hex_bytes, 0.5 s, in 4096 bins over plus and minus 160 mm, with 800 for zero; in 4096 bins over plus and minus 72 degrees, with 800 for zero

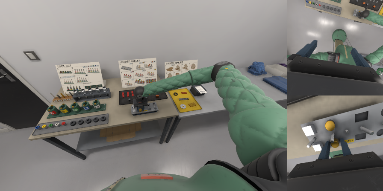R -26 683 499, 0 100 0, 98 0 18, 34. L -319 -130 226, 0 100 0, 98 0 17, 110. Base. Head -10 45. Camera 740, 0 71 70, 100 0 0

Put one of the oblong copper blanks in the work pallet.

8BD81F4D27FF8037F9A817F77FD7FE800800800000800800800800800
